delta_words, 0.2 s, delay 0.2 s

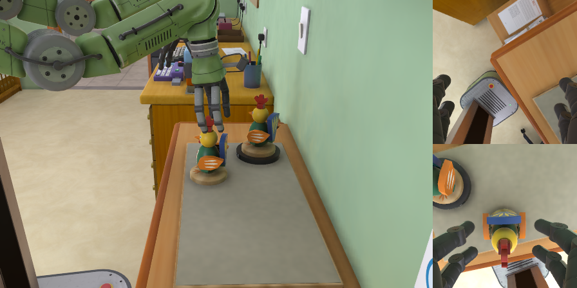R 2 329 821, 15 99 -4, -19 -1 -98, 72, tips 18 -44 147, 18 44 147, -18 43 147, -18 -44 147. L -100 298 1167, 0 100 0, 85 0 -53, 126, tips 18 74 147, 18 -74 147, -18 -74 147, -18 74 147. Base. Camera 492, 0 43 90, 100 -1 0

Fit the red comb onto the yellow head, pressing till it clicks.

R right 40 up 21 near 13 open 1t500500500i500501500m500500500r500499500 L right 0 B500500500
